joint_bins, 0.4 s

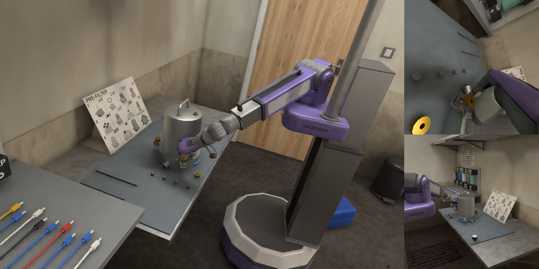R joints -46 67 91 -46 -48 40, 548 358 796, 16 -38 -91, 92 39 -1, 6, tips 15 28 122, 15 65 123, 7 33 70, -8 29 64, -17 31 56. Torso joints 706. Base. Camera 324 1434 1555, 13 -86 -49, -97 -22 14

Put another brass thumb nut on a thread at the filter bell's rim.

128 125 130 126 130 130 0 128 128 128 128 128 128 128 128 128 128 128 128 128 128 128 128 128 128 128
